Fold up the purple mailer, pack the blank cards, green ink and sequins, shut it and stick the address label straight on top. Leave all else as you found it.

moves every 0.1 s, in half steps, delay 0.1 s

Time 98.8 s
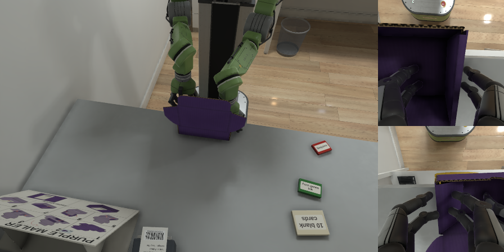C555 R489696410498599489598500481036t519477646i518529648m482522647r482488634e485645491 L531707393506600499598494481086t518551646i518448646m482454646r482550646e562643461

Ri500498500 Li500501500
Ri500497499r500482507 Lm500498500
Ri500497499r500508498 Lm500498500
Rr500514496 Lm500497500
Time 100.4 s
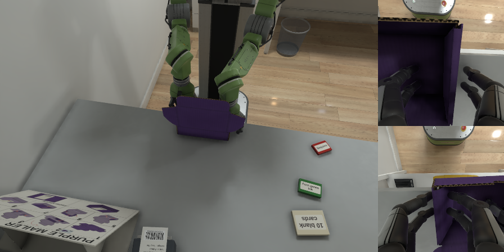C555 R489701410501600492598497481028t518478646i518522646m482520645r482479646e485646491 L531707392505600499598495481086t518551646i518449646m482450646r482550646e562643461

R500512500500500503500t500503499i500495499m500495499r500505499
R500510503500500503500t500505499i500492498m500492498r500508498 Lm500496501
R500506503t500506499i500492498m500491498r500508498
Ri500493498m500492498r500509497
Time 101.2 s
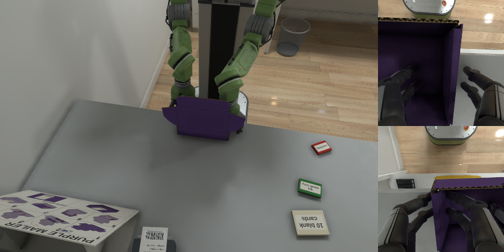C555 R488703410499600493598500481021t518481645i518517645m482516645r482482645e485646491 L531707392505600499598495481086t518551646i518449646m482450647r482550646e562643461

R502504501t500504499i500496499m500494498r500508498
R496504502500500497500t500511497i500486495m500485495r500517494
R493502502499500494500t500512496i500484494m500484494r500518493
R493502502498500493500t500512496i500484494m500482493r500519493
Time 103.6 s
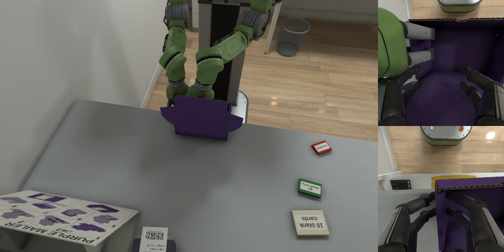C555 R486703410507599492598492481013t518486644i518515644m482514644r482486644e483647493 L499688393481598494597517482079t518548646i518452646m482452646r482548647e554637460

R502496501498500499500t500518491i500475486m500471483r500529484 L489504502
Rt500518490r500529483 L489504502499500502500
R502498501 L490506503
L490506503499500502500
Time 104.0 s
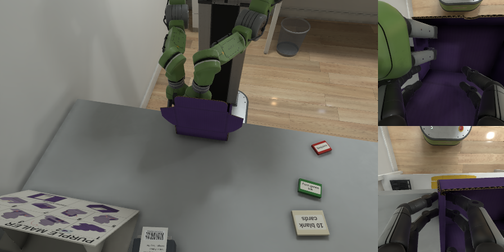C555 R486703410507599491598491481003t519490643i518509642m482509643r482490643e483647493 L497690392481598493597518481079t518548646i518452646m482452646r482548647e553637460

L492506501
L494504501499500502500
hold
hold
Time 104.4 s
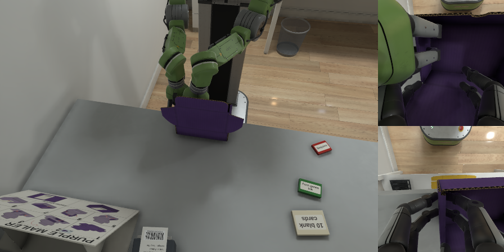C555 R486703410507599491598491481003t519490643i518509642m482509643r482490643e483647493 L495691392480598493596519481079t518548646i518452646m482452646r482548647e553637460

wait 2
R500498503
R499498504
Rm500471481
hold
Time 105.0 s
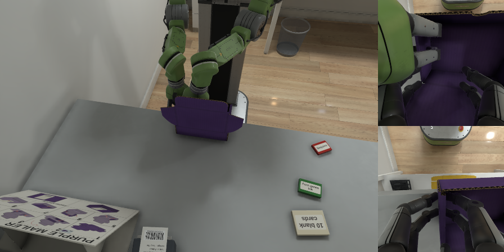C555 R486703411507599491598491481003t519490643i518509642m482509643r482490643e483647493 L495691392479598493596519481079t518548646i518452646m482452646r482548647e553637460

hold
Rt500515492i500478488m500474484r500526486 L503506502502500501500
Rt500509496i500486494m500481490r500518492 L505516504502502501500
Rt500505498i500492497m500487494r500512495 L506518502
Rt500502499i500496499m500491496r500508497 L506514499
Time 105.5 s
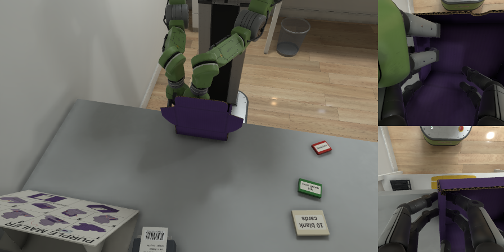C555 R486703411507599491598491481004t519489643i518509643m482509643r482490643e483647493 L495693393479598494596519480079t518548646i518452646m482452646r482548647e553638460

R502498501t500501500i500498499m500493497r500506498 L507516500
Rt500499500i500501500m500495498r500504499 L509518501i500503501
Ri500502500m500497498r500503499 Li500505502
Rt500499500i500502501m500498499r500502499 Li500508502
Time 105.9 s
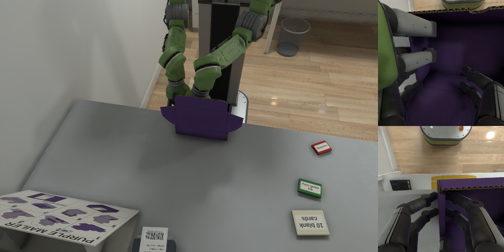C555 R486703411507599491598491481007t519487644i518511644m482510644r482488644e483647493 L496694392477597494596521480085t518548646i518447645m482452646r482548647e554639459

Ri500501500m500499499r500502499 L503514502i500509502
Rt500499501r500502500 Li500511502
Rt500502500i500497500m500497500r500505499 Li500512502
Ri500498500 Li500513502
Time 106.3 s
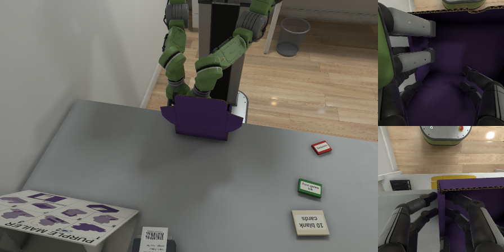C555 R486703411507599491598491481010t519486645i518512644m482510644r482487645e483647493 L496695392476597494595522480085t518548646i518446645m482452646r482548647e554639459

Ri500498500 Li500514502
Rt500502500 Li500515502
Rt500506498i500492497m500490496r500511496 L503494502i500515502
Rt500513494i500482491m500481490r500520490 L505456504i500516502
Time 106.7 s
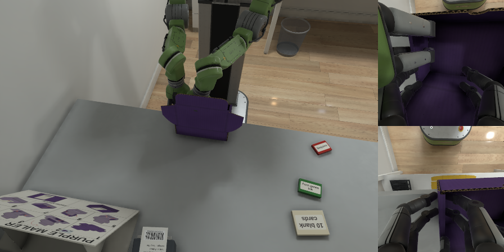C555 R486703411507599491598491481008t519487645i518511644m482510644r482488645e483647493 L496694392476597494595522480084t518548646i518447646m482452646r482548647e554639459

Rt500514493i500479489m500477487r500523488 L520440510499500487500t500498500i500507500m500502500r500498500
L551456518503500480500t500494500i500502499m500510500r500490500
R501498496r500522489 L574478524507502473500t500499500i500497499m500502500r500498500
R500496480 L584492524508502471500t500499500i500500499m500503500r500497500
